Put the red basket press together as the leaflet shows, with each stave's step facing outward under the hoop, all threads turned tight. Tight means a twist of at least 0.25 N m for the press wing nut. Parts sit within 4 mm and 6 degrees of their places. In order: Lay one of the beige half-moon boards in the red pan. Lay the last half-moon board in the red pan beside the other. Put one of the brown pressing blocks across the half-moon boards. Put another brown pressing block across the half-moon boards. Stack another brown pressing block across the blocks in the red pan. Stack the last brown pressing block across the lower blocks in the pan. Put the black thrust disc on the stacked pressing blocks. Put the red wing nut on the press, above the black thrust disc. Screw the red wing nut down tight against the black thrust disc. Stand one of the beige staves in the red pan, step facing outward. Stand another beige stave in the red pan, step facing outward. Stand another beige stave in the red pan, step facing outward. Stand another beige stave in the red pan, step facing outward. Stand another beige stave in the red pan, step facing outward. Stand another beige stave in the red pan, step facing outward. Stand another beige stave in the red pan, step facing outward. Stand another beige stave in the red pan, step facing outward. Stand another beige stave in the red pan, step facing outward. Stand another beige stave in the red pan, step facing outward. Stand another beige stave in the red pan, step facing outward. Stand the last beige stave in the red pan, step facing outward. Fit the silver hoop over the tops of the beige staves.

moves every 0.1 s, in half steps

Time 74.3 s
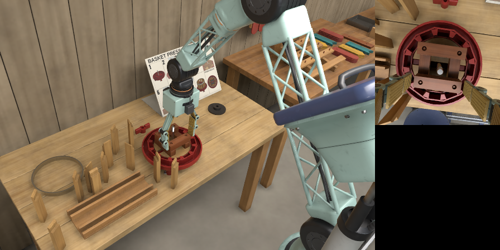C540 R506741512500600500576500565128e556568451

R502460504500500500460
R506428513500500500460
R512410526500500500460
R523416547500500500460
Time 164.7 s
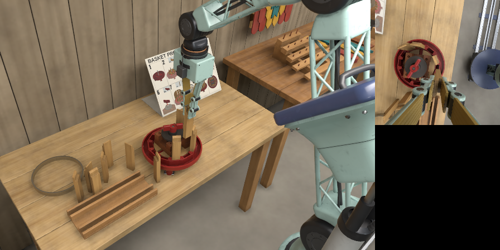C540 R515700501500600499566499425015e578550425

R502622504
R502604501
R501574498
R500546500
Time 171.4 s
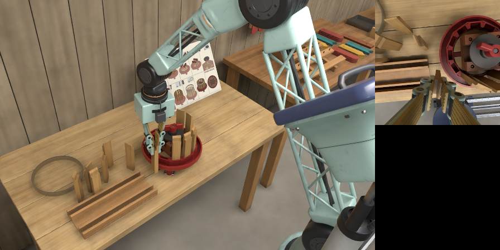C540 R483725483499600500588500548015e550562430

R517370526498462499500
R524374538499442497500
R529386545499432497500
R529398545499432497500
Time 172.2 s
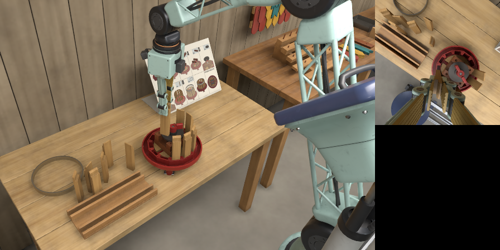C540 R492691496499600500536500593015e569552424

R504576509501490498500
R501608503
R500618500500498500500
R501604498
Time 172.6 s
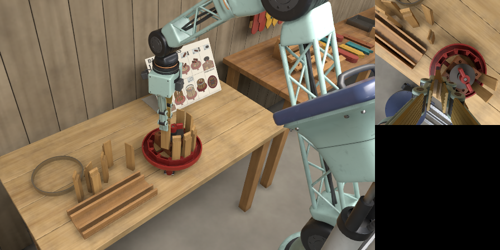C540 R492712497501600499533501595015e562557431

R501574498
R500546500
R500518500
hold
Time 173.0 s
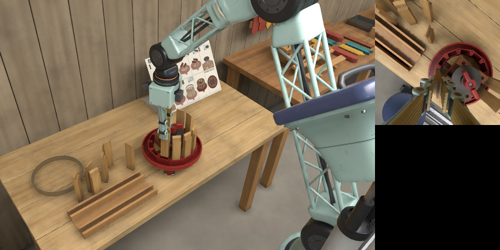C540 R492721497500600500533500595015e557560435

R501498498
hold
R500498500
R500488500
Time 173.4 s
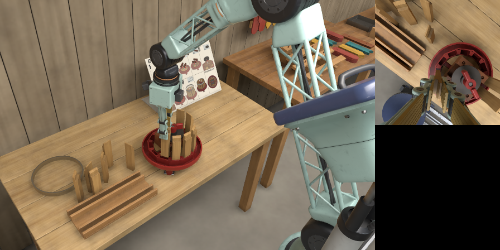C540 R492721497500600500533500595015e558560435

R500478500
R500478500501500498500
R498488503500500496500
R498504503
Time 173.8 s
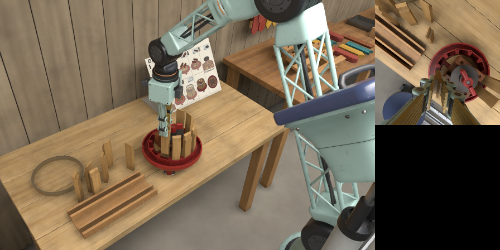C540 R492717497501600500533500595015e559559433

R499514502
R500512500
R500504500
hold
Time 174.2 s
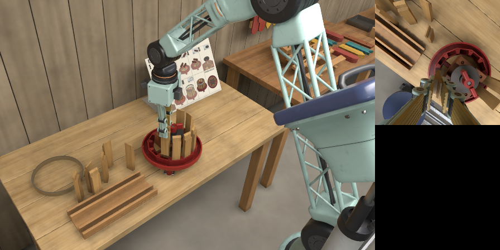C540 R492719497502600500533500595015e557560435

hold
R500508500
R497518501
R497526501
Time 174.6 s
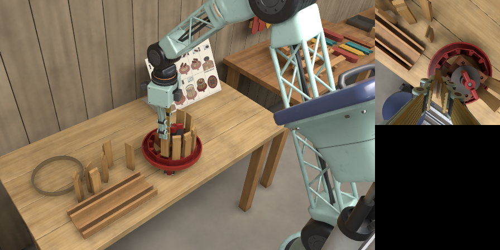C540 R492721497502600500533500595015e556561435

R498524499
R500528500
R500532500
R501538498
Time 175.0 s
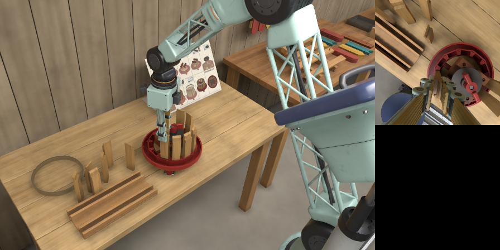C540 R491725498501600500533499595016e554562437

R504544498
R505536496
hold
hold
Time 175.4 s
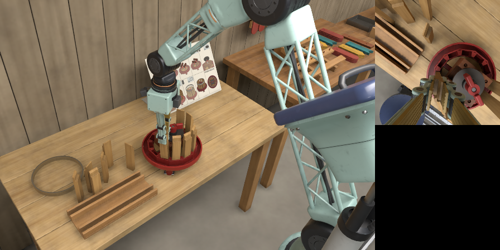C540 R491728498501600501533499595015e553563438

hold
R505504499
R505490499
R503468499
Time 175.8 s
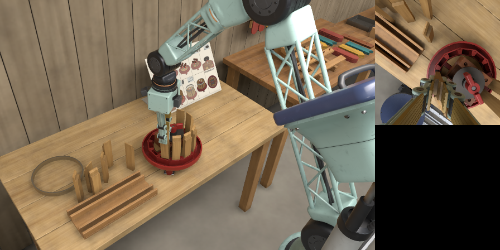C540 R492726497502600500533500595015e554563438

R500452500
R500460500
R500482500
R500502500
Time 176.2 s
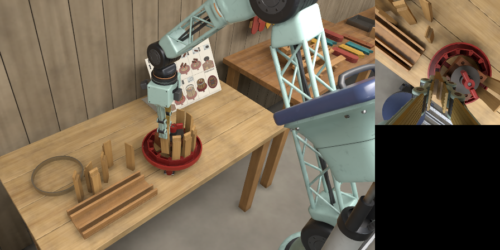C540 R492720497502600500533500595015e557561435

R500512500
hold
R500504500
R500500500
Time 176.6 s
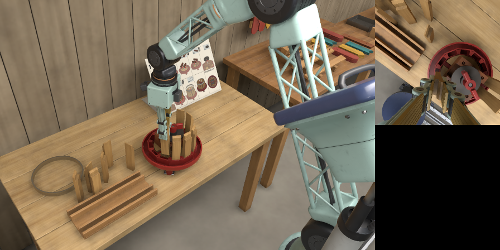C540 R492721497502600500533500595015e556561436

hold
R500498500
R501484498501500503500
R503466499501500505500
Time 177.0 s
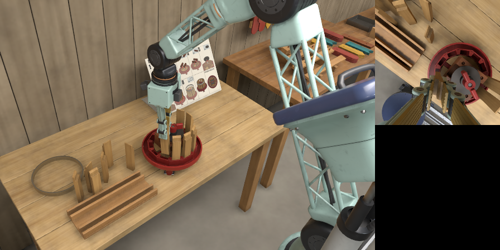C540 R492720497501600500533500595015e557561435

R504446498502500508500
R503434499502500508500
R504440498503500507500
R503454499501500505500
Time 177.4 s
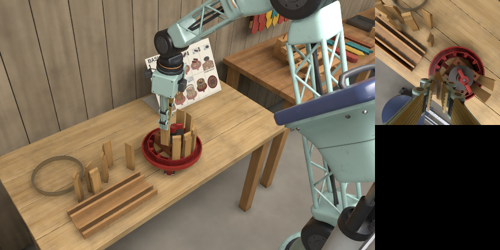C540 R492707497495600503533499595015e565555429

R502482501
R502502501499500502500
R500510500
hold
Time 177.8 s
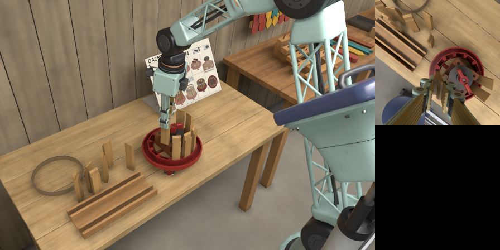C540 R493707497494600502533500595015e567554428

hold
hold
R500518500
R499536502
R499554502
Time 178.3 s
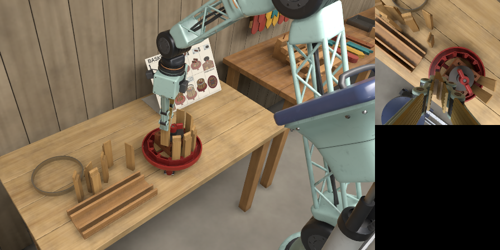C540 R493711497494600502533500595015e565555429

R500558500
R500560500
R500554500
R499542502
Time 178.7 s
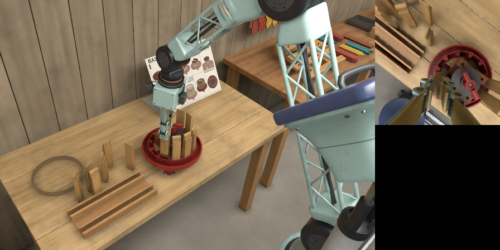C540 R492723497494600502533500595015e560559434

R500534500
R500534500
R501532498
R500532500
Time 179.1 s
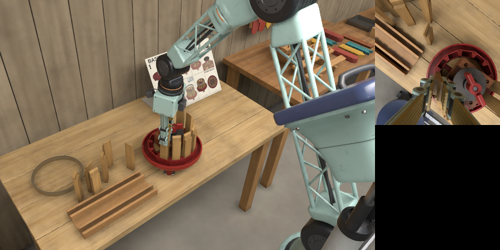C540 R492730497494600502533500595015e557561437

R500530500
R500520500
hold
hold
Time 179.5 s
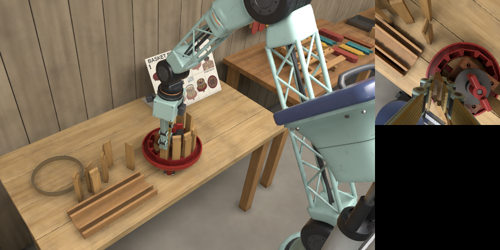C540 R492734497494600502533500595015e555563439

hold
R500500500500500500517
hold
hold
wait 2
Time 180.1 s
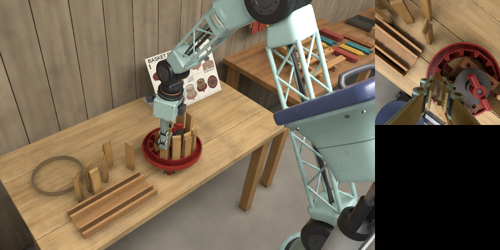C540 R492734497494600502533500595019e555563439

hold
hold
hold
R500496500
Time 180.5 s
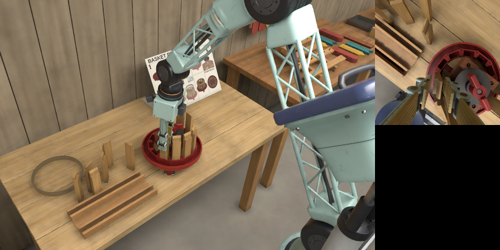C540 R492734497494600502533500595032e555563439

R500482500
R500462500
R500432500
R497414501
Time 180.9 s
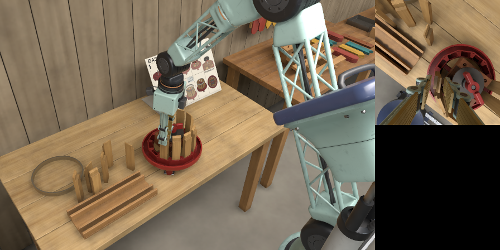C540 R492724497493600503533500595032e559560435

R486418501501502498500
R467444501499504497500
R434478501498510496500
R407502500496514495500
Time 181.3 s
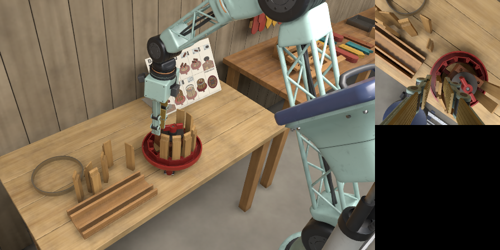C540 R484714497495600503537499593032e560558431

R388528501496518495500
R383542500496518495500
R398550500498516496500
R417550499498514499500
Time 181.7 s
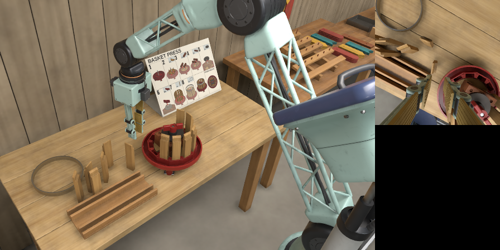C540 R462721497501600500548499588032e541569437

R448542497499508502500
R472532500501504503500
R491518499
hold
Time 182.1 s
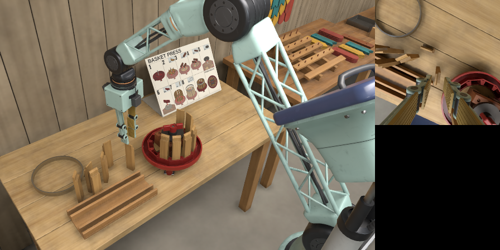C540 R457727497501600500551499586032e533575440

R500500500
hold
hold
hold
R498504499500492500500
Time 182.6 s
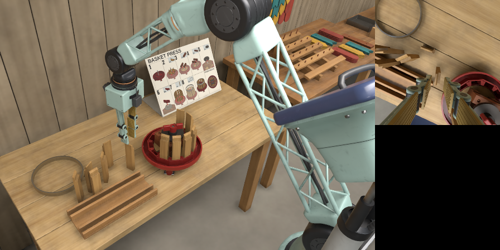C540 R456727497500600500551500586032e534574440

R498506499500482500500
R497510498499472502500
R498510496499466502500
R498510496500472500500
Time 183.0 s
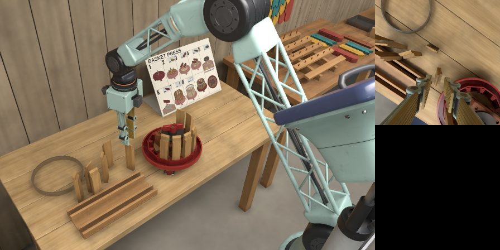C540 R456728497500600500538500593032e533575440

R498506496500482500500
R498502499500490500500
hold
hold
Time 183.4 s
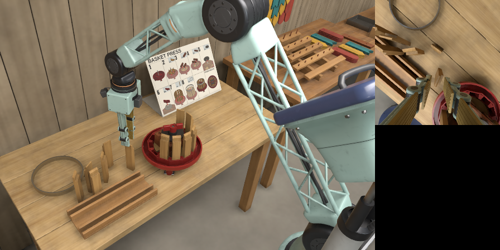C540 R456729497500600500526500597032e533575440

hold
R502500501500512500500
R502500504500524500500
R504500505500534500500
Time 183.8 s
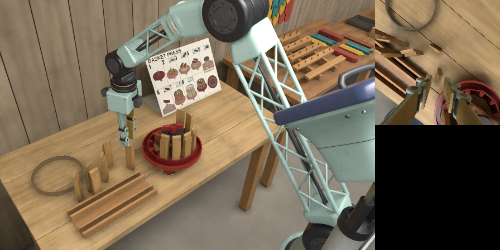C540 R456729497500600500534500594032e533575440

R504504505500536500500
R503522502500526500500
R502540501500514500500
R500556500
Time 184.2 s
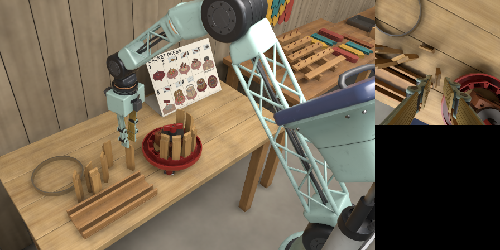C540 R457733498500600500551500586032e532577442

R500558500
R500548500
R500532500
R500514500
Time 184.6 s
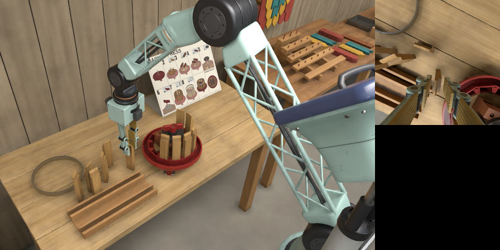C540 R457743498500600500551500586032e528581445

hold
hold
R500498500500500500468
R500500500
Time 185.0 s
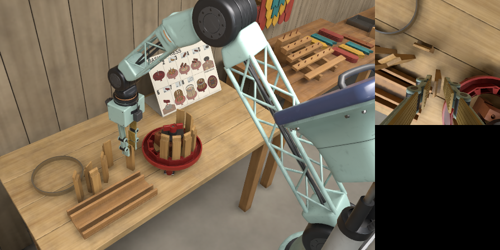C540 R456744498500600500551500586032e528581445

hold
hold
hold
hold
hold
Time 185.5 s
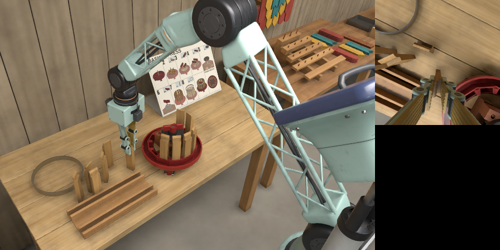C540 R457744498500600500551500586015e528581445

hold
R502480501
R503458502500498500500
R512426512500494500500
R521412524500488500500
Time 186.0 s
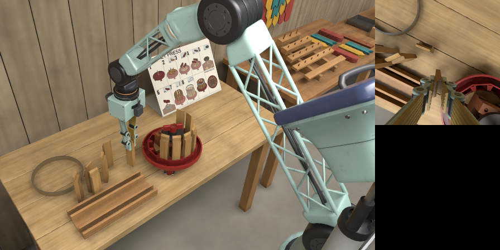C540 R457736498499600500549500587015e532577443

R538402546498480499500
R553406564498472499500
R563410575499466497500
R568412578501464498500
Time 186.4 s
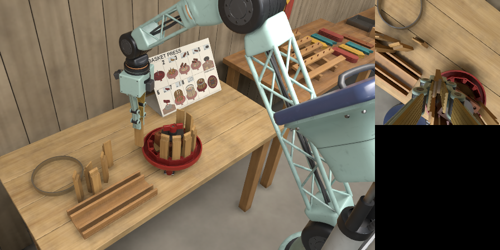C540 R465718508499600499536501593015e544570443

R570418581501462498500
R573428585501462498500
R575434589502460497500
R574440586502460497500
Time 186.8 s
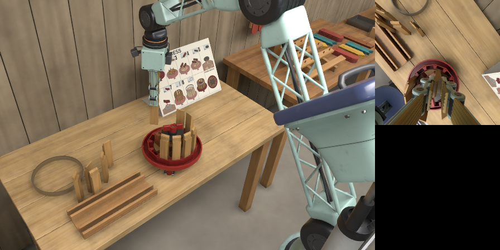C540 R482700527499600499505501600015e555567447

R566450577502466497500
R553466564504472498500
R538492546504480498500
R525524531502486497500
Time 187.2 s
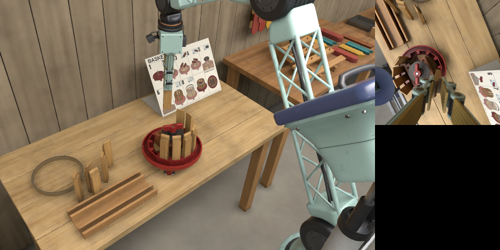C540 R493692540499600499484500599015e561567452

R513568517
R505600508501496498500
R500610500
R501598498
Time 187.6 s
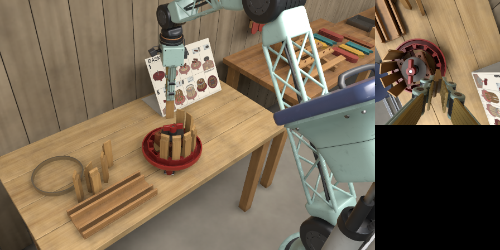C540 R495710542501600499480501598015e557572458

R500572500
R500544500
R500518500
R501504498
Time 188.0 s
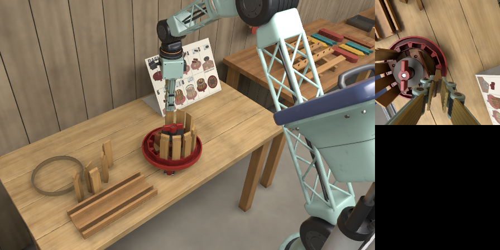C540 R495721542500600500481500598015e555575461

hold
hold
R499508502
R499516502500502500500
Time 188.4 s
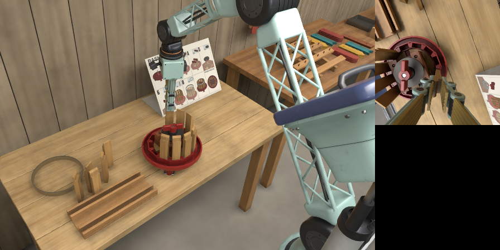C540 R495721542500600500481500598015e555575461

R500524500
R500524500
R500528500
R500532500
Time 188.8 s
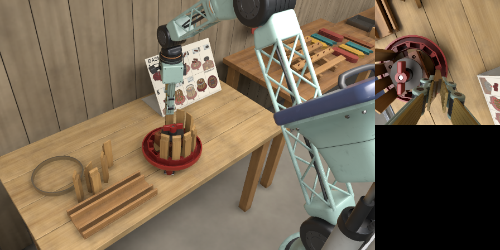C540 R495726542500600500481500598015e553577463

R500530500
R500522500
R500510500
hold
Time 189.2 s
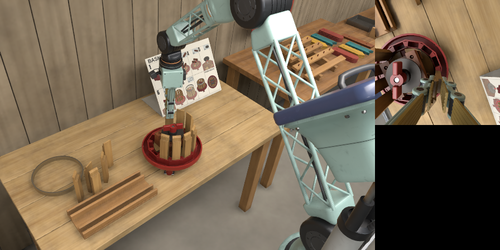C540 R495731542500600500481500598015e552578465

hold
R500500500500500500517
hold
hold
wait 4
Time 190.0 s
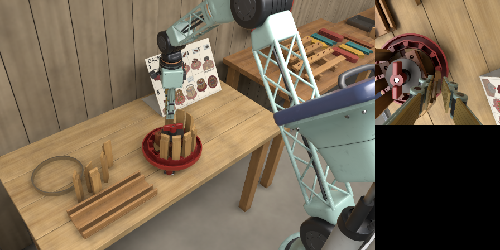C540 R495731542500600500481500598029e552578465

hold
hold
hold
R500492500
R500474500
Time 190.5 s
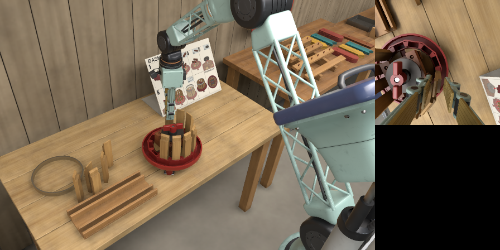C540 R495730542500600500481500598032e552578465

R500450500
R498426499
R492424490500506500500
R482440480500514500500
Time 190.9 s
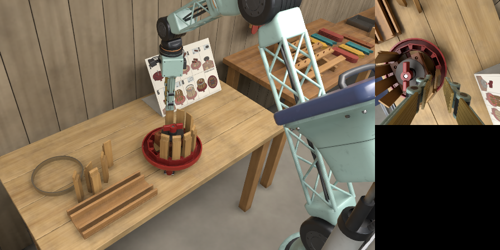C540 R494716541500600501484499599032e555573460

R465468465498528499500
R444490446498544499500
R426502428498558499500
R419508417500566500500
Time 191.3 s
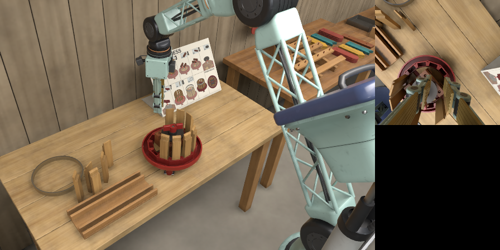C540 R482714529500600500518500598032e551571453

R416514418500568500500
R417516416499568502500
R416516418499566502500
R417516416498566503500
